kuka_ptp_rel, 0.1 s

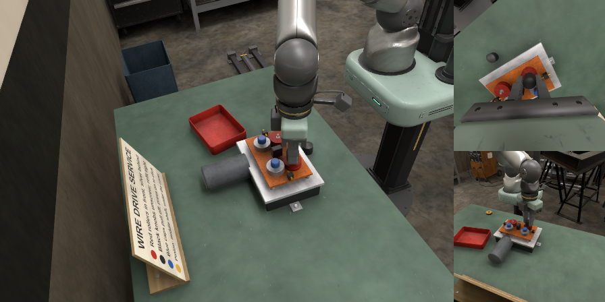R joints 5 46 60 92 -43 67 -90, 500 305 107, 0 0 -100, 42 91 0, 26. Torso joints 505. Camera 727 765 648, -13 -69 -71, -95 30 -12

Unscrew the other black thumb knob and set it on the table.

PTP_REL {A1 0.93, A2 1.37, A3 2.20, A4 0.07, A5 -1.97, A6 1.13, A7 -11.48}
GRIP(0.0)
